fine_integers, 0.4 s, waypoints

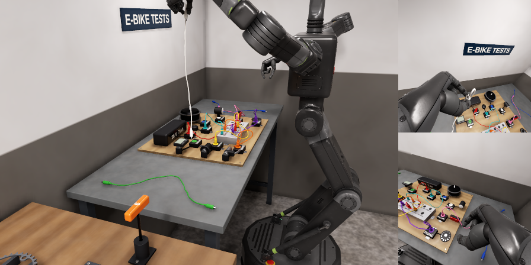R 237 -403 1084, -2 46 -89, 100 5 0, 11, tips 15 29 125, 15 65 126, 6 44 74, -10 41 66, -21 39 60. L 439 321 1445, 0 -71 -71, -100 0 0, 1, tips 14 -35 124, 16 -58 126, 7 -45 63, -10 -43 56, -22 -42 51. Base. Camera -47 1438 1421, 34 -87 -35, -93 -36 -2
23714,-40288,108400,-19048,-20003,-4593,1090,1487,2862,12492,1488,6524,12582,646,4380,7385,-976,4066,6614,-2117,3917,5955,43911,32117,144474,17555,-17630,7256,150,1389,-3488,12392,1581,-5770,12550,676,-4505,6257,-1046,-4279,5569,-2205,-4182,5064,0,0,0

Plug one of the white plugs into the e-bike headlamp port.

23684,-40398,108362,-19049,-20006,-4593,1104,1485,2870,12492,1506,6582,12558,631,4404,7332,-977,4065,6624,-2056,3843,5901,43879,32004,144548,17548,-17635,7277,0,1689,-4288,12192,1703,-4873,12254,668,-4482,6318,-1069,-4307,5559,-2161,-4182,5051,5198,-8884,26
